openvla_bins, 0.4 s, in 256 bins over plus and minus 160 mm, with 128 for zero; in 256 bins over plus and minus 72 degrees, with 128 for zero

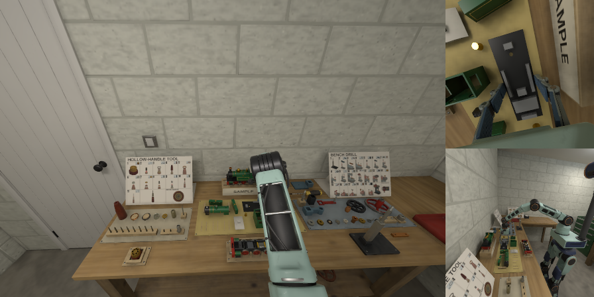R 238 343 916, 1 87 49, -3 -49 87, 75. Base. Camera 759, 0 -88 -48

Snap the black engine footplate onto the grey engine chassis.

127 114 118 128 128 128 119 128 128 128
